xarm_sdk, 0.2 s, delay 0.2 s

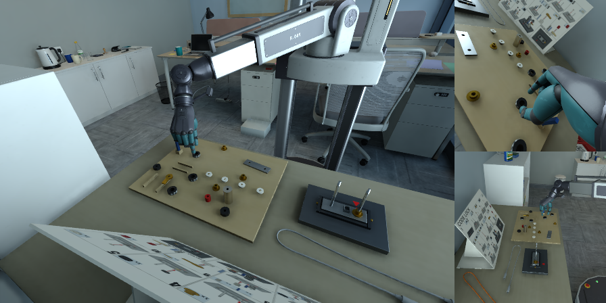R 618 -299 49, -4 8 -100, 91 41 0, 16, tips 15 23 122, 15 71 123, 6 36 86, -8 31 78, -18 32 70. Base. Camera 1068 87 443, -70 -40 -59, -46 89 -6
arm.set_servo_cartesian([617.7, -299.3, 49.2, -179.9, -5.3, 114.2])
arm.set_gripper_position(145)
arm.move_thumb(15.1, 23.1, 122.3)
arm.move_index(15.2, 71.5, 122.8)
arm.move_middle(5.9, 36.4, 86.4)
arm.move_ring(-8.4, 31.2, 78.1)
arm.move_little(-18.0, 32.2, 70.3)
base.move(0.0, 0.0, 0.0)

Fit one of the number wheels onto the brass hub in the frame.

arm.set_servo_cartesian([615.8, -301.1, 60.3, -179.9, -5.3, 110.7])
arm.set_gripper_position(146)
arm.move_thumb(15.2, 23.0, 122.3)
arm.move_index(15.1, 71.9, 122.8)
arm.move_middle(5.9, 36.3, 86.4)
arm.move_ring(-8.2, 31.0, 76.6)
arm.move_little(-18.3, 32.0, 70.1)
